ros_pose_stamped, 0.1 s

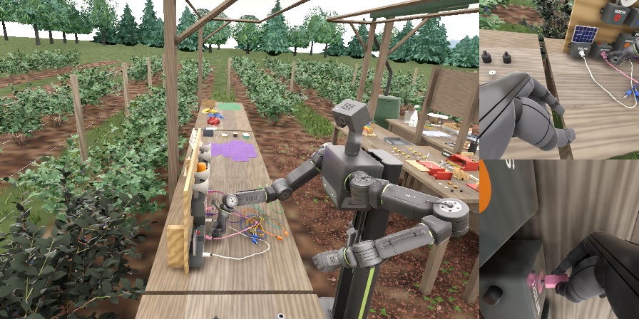R 680 -14 846, 66 69 -28, -24 -15 -96, 0, tips 2 36 102, 13 51 107, 6 37 53, -9 36 47, -18 35 43. L 267 377 1022, -5 -75 -66, -98 -9 18, 12, tips 12 -22 104, 13 -56 105, 5 -37 62, -8 -34 55, -18 -32 50. Base. Camera 657 1283 1739, -8 -93 -35, -100 6 5
right_pose: {position: {x: 0.6796, y: -0.0138, z: 0.8465}, orientation: {x: -0.732, y: 0.323, z: -0.204, w: 0.564}}
right_gripper: {position: 0.0000}
right_thumb: {thumb_x: 0.0015, thumb_y: 0.0356, thumb_z: 0.1019}
right_index: {index_x: 0.0127, index_y: 0.0509, index_z: 0.1072}
right_middle: {middle_x: 0.0055, middle_y: 0.0373, middle_z: 0.0532}
right_ring: {ring_x: -0.0086, ring_y: 0.0363, ring_z: 0.0471}
right_little: {little_x: -0.0181, little_y: 0.0349, little_z: 0.0429}
left_pose: {position: {x: 0.2672, y: 0.3766, z: 1.0215}, orientation: {x: 0.696, y: -0.587, z: 0.244, w: 0.334}}
left_gripper: {position: 0.0119}
left_thumb: {thumb_x: 0.0121, thumb_y: -0.0221, thumb_z: 0.1044}
left_index: {index_x: 0.0128, index_y: -0.0565, index_z: 0.1053}
left_middle: {middle_x: 0.0050, middle_y: -0.0368, middle_z: 0.0619}
left_ring: {ring_x: -0.0080, ring_y: -0.0340, ring_z: 0.0553}
left_little: {little_x: -0.0176, little_y: -0.0323, little_z: 0.0502}
base: {forward: 0.0000, left: 0.0000, turn_left: 0.000}

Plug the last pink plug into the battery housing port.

right_pose: {position: {x: 0.6829, y: -0.0135, z: 0.8479}, orientation: {x: -0.730, y: 0.322, z: -0.208, w: 0.566}}
right_thumb: {thumb_x: 0.0161, thumb_y: 0.0600, thumb_z: 0.0906}
right_index: {index_x: 0.0200, index_y: 0.0160, index_z: 0.0898}
right_middle: {middle_x: 0.0055, middle_y: 0.0374, middle_z: 0.0531}
right_ring: {ring_x: -0.0089, ring_y: 0.0357, ring_z: 0.0468}
right_little: {little_x: -0.0178, little_y: 0.0349, little_z: 0.0428}
left_pose: {position: {x: 0.2684, y: 0.3768, z: 1.0210}, orientation: {x: 0.696, y: -0.586, z: 0.243, w: 0.335}}
left_gripper: {position: 0.0123}
left_thumb: {thumb_x: 0.0119, thumb_y: -0.0220, thumb_z: 0.1045}
left_index: {index_x: 0.0127, index_y: -0.0561, index_z: 0.1052}
left_middle: {middle_x: 0.0047, middle_y: -0.0370, middle_z: 0.0614}
left_little: {little_x: -0.0174, little_y: -0.0323, little_z: 0.0504}
base: {forward: 0.0001, left: -0.0001, turn_left: 0.000}
